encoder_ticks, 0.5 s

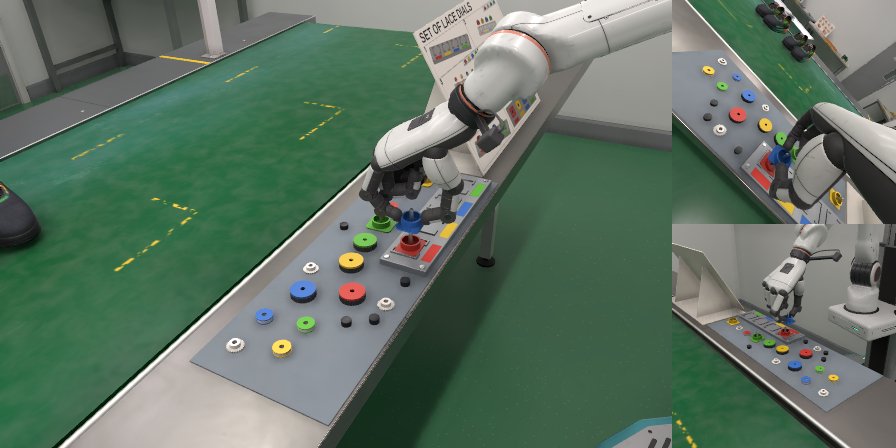R joints -22 4 110 -17 35 -3, 602 219 65, 2 -8 -100, 93 36 -1, 14, tips 24 41 154, 25 89 157, 9 62 96, -14 59 85, -31 58 77. Torso joints 312. Camera 183 839 551, 57 -61 -55, -76 -65 -6
1796,2094,3301,1849,2442,2010,14,24,41,154,25,89,157,9,62,96,-14,59,85,-31,58,77,312

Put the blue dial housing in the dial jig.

1952,2086,3319,1987,2427,1757,10,24,43,154,25,87,156,9,62,96,-14,59,85,-30,58,77,312
